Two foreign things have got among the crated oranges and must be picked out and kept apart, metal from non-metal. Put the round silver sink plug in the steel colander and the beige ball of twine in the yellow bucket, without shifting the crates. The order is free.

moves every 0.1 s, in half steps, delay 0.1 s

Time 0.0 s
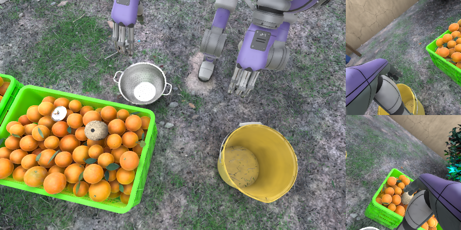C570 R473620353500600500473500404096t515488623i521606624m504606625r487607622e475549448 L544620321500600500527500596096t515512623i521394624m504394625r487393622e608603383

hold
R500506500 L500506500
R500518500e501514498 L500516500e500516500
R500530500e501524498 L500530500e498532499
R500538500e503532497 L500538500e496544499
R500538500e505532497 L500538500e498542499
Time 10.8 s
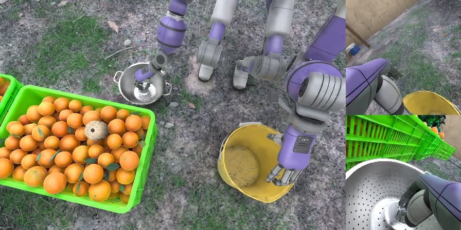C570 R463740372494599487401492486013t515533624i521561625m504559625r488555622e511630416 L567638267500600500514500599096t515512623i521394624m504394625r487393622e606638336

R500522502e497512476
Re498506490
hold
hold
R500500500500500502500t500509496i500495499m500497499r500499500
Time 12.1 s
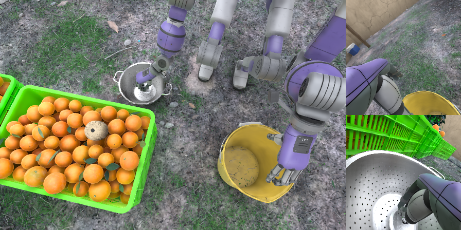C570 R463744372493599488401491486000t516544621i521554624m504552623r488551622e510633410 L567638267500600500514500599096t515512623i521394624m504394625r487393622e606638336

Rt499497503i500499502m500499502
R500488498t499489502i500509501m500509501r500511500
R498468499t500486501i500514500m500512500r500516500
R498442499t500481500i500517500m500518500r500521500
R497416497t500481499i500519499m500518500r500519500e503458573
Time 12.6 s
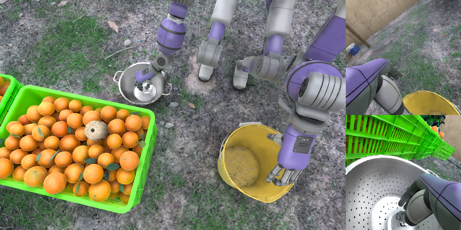C570 R463739372493599488401491487017t515530625i521564626m504562625r488562622e511631413 L567638267500600500514500599096t515512623i521394624m504394625r487393622e606638336

R497398495t500481499i500518499m500519500r500519500e489448578
R498392492502496500500t500481500i500519500m500518501r500515500e478442575
R496388493501492498500t500481500i500519500m500520500r500517500e469438569
R496388493501488498500t500483501i500518500m500520500r500517499e459432563
R497390495503488497500t500484499i500516498m500519499r500520499e451430552
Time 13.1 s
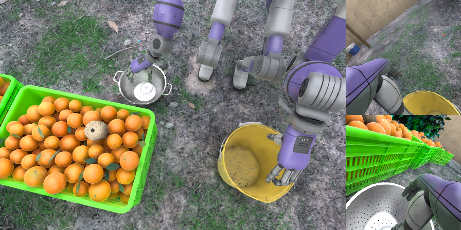C570 R462712370494599489402492483075t515502624i521593626m504591626r487590622e508618432 L567638267500600500514500599096t515512623i521394624m504394625r487393622e606638335

R496390493503486497500t500489498e449428545
R493388489503484497500r500508500e439424537
R491388486505482497500m500501500e432422526
R488394474505482497500e425426513
R481398461505482497500e419436494
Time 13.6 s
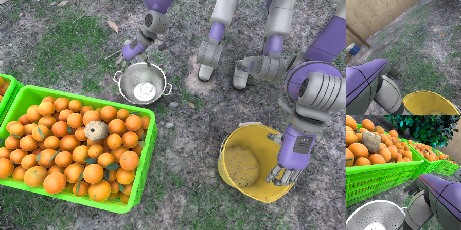C570 R461683368498600492405496469096t515488623i521606624m504606625r487607622e493599443 L567638267500600500514500599096t515512623i521394624m504394625r487393622e606638336

R472410443505482497500e412452475
R466428424505482497500e404468457
R461450411505482497500e401484435
R455472404505482497500e405494419
R454488400505482497500e411496408
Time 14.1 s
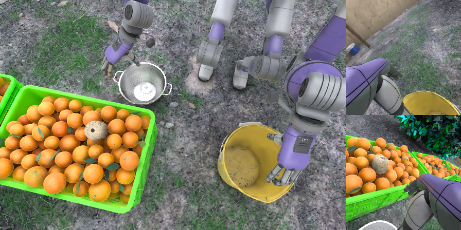C570 R453664350502600497411501454096t515488623i521606624m504606625r487607622e470588435 L567638267500600500514500599096t515512623i521394624m504394625r487393622e606638336

R453500396503482497500e417492398
R454508400503484497500e427486396
R454510406503486497500e447494403
R451510405503486497500e475528420
R453508404503486497500e498558431
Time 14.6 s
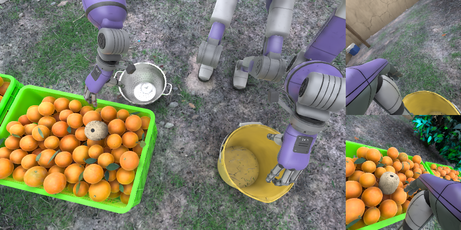C570 R441665324505600503419506442096t515488623i521606624m504606625r487607622e450586409 L567638266500600500514500599096t515512623i521394624m504394625r487393622e606638336

R456510397501486498500
R459510401501486498500
R465510412501490498500
R474506432500494500500
R483504455
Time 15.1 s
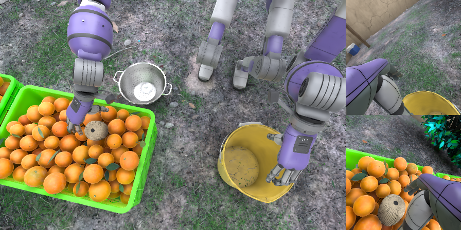C570 R430668300507600507426510434096t515488623i521606624m504606625r487607622e451601390 L567638267500600500514500599096t515512623i521394624m504394625r487393622e606638336

R494502481
R499502494
hold
hold
hold
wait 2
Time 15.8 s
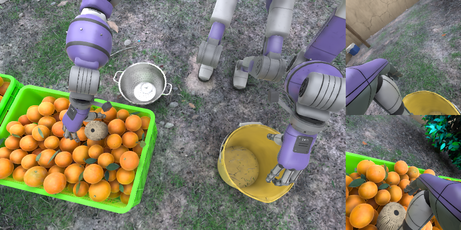C570 R429668297507600506426509433096t515488623i521606624m504606625r487607622e452604384 L567638267500600500514500599096t515512623i521394624m504394625r487393622e606638336

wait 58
R500516502t500510502i500492501m500496500r500497500
R499534504t500511502i500490501m500495500r500495500
R499548504t500510501m500495500
R499550504t500506500i500494500m500495500r500495500
R503544503t500505500i500494500m500495500r500495500
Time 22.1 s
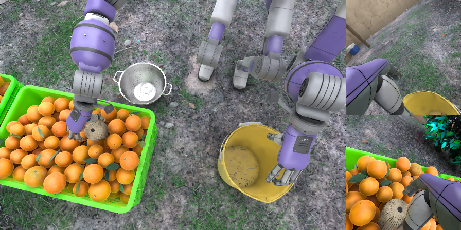C570 R429676297507600506426509433085t515499624i521596625m504601625r487602622e454606384 L567638267500600500514500599096t515512623i521394624m504394625r487393622e606638336

R500534502t500506500i500494500m500495500r500495500
R500522502t500507500i500494500m500495500r500495500
R500514500t500506500i500494500m500495500r500495500
Rt500506500i500499500m500495500r500495500
Rt500505500m500495500r500495500
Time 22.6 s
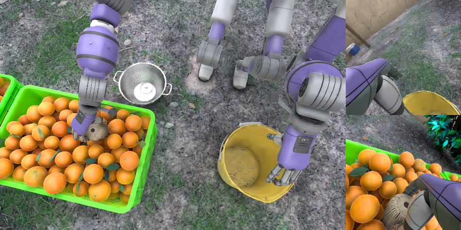C570 R429682298506600506426509433069t515507624i521589625m504593625r488594622e457610383 L567638267500600500514500599096t515512623i521394624m504394625r487393622e606638336

R500500502t501500500m500495500r500495500
Rt500499500m500495500r500495500
Rt500506500i500494501m500499500r500494500
Rt500514500i500491501m500498500
Rt501520499i500489501m500496500
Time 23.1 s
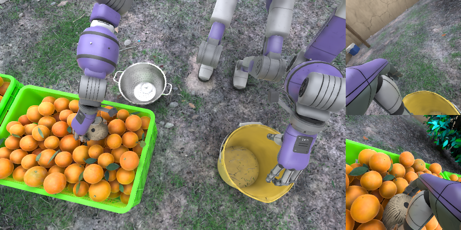C570 R429682298506600506426509433067t515508624i521589625m504590625r488586622e457610383 L567638267500600500514500599096t515512623i521394624m504394625r487393622e606638336

Ri500489500
Rm500495500r500499500
hold
R500498500
R500482500 L497500505499500502500e506500501
R502460500 L494500510497500507500e515502505
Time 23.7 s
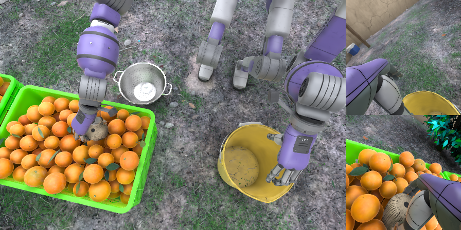C570 R429682298507600506426509433065t515510625i522589626m504590625r488584622e457610383 L567638267500600500514500599096t515512623i521394624m504394625r487393622e606638336

R511432495499502496500 L491500514496498509500e519504512
R527418494500504492500 L490500517494498512500e521504518
R555426487501508485500 L488502519493500514500e522504526
R582446481499510478500 L487502522493500516500e527504529
R595472478500514471500 L485502522493498516500e535504527
